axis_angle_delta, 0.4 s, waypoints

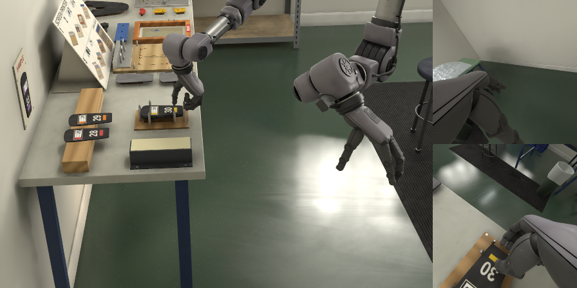R 187 -408 60, 21 -42 -88, -69 58 -44, 28, tips 15 25 124, 22 69 125, 5 68 125, -11 40 66, -27 38 59. L 463 378 258, 19 7 -98, 18 -98 -4, 96, tips 15 12 123, 26 -105 124, 5 -106 125, -16 -106 122, -40 -102 103. Base. Camera 1572 876 1040, -66 -54 -52, -63 78 -1

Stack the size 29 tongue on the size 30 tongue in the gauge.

right position: 3.4 -2.6 3.7; rotation: -0.28 -0.96 0.00 7.7; gripper: 2.1; thumb: 0.0 0.6 -0.1; index: 0.0 -0.3 0.0; middle: 0.0 -0.4 0.0; ring: 0.0 0.0 -0.1; little: 0.0 0.0 0.0
left position: 0.0 0.0 0.0
base: 0.0 0.0 0.0
